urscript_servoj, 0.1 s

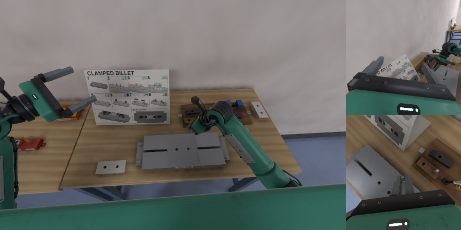R joints 16 25 -29 121 -143 89 -7, 507 -114 960, 33 38 -86, 77 -64 1, 11. L joints 3 35 18 137 -96 57 -41, 489 252 1254, 67 -74 -7, -70 -61 -37, 110. Torso joints 761. Base. Head -4 52. Camera 128 -4 1545, 61 -4 -79, -7 -100 0
servoj([0.2767, 0.4354, -0.5009, 2.1193, -2.4889, 1.5615, -0.1160]) # right
rq_move(230) # right
servoj([0.0540, 0.6145, 0.3126, 2.3937, -1.6764, 0.9972, -0.7135]) # left
rq_move(0) # left
set_torso([0.761])
set_base([0.000, 0.000, 0.0000])
set_head([-0.0687, 0.9071])

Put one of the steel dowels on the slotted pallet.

servoj([0.1951, 0.4690, -0.5263, 2.2291, -2.4846, 1.5675, -0.1259]) # right
rq_move(255) # right
servoj([0.0536, 0.6137, 0.3113, 2.3927, -1.6779, 0.9967, -0.7146]) # left
set_base([0.000, 0.000, 0.0003])
set_head([-0.0664, 0.9066])
